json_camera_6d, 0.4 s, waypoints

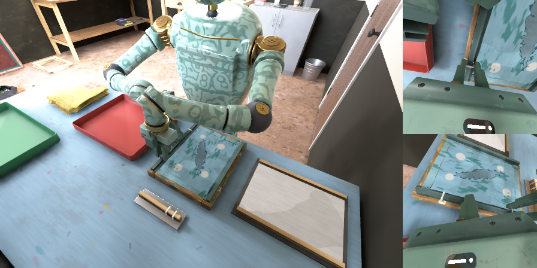R -78 4 714, 65 74 15, -16 33 -93, 0. L -133 71 646, -3 74 68, 86 37 -36, 20. Base. Camera 1349, 3 -73 -68
{"right": {"position": [-0.078, 0.004, 0.714], "rotation": [0.740, -0.585, -0.333, -0.161, 0.326, -0.931], "gripper": 0.000}, "left": {"position": [-0.133, 0.071, 0.646], "rotation": [0.512, -0.569, 0.643, 0.858, 0.368, -0.358], "gripper": 0.020}, "base": [0.000, 0.000, 0.000]}

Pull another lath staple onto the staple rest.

{"right": {"position": [-0.078, 0.000, 0.710], "rotation": [0.749, -0.570, -0.339, -0.154, 0.348, -0.925], "gripper": 0.000}, "left": {"position": [-0.133, 0.060, 0.636], "rotation": [0.506, -0.581, 0.638, 0.862, 0.363, -0.353], "gripper": 0.000}, "base": [0.000, 0.000, 0.000]}
